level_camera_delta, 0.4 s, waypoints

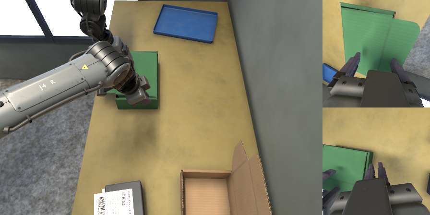R -54 640 417, 29 93 22, 34 12 -93, 14. L -161 676 591, 24 97 0, -97 24 -1, 90. Base. Camera 800, 0 86 51, 100 0 0

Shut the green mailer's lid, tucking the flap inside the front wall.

R560520500508467501500 L480536500500500485501 B500500500
